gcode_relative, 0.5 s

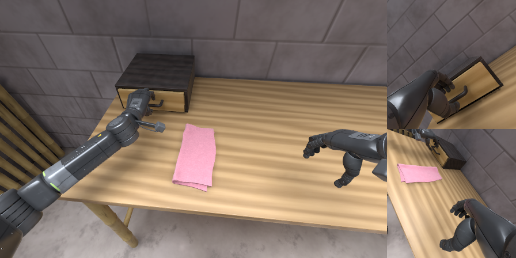R 378 -278 162, 0 0 -100, 88 47 0, 73, tips 15 3 124, 21 90 125, 4 91 125, -12 91 122, -27 91 109. L 657 231 92, 68 0 -73, -73 0 -68, 33, tips 15 -23 124, 21 -71 126, 4 -71 126, -12 -71 121, -27 -73 109. Base. Head 6 43. Camera 105 7 556, 68 7 -73, 10 -100 -1

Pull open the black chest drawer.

T1 G91 G1 X0.0 Y0.0 Z0.0 A0.0 B0.0 C0.0 S72.7
T2 G91 G1 X17.4 Y-0.6 Z-19.0
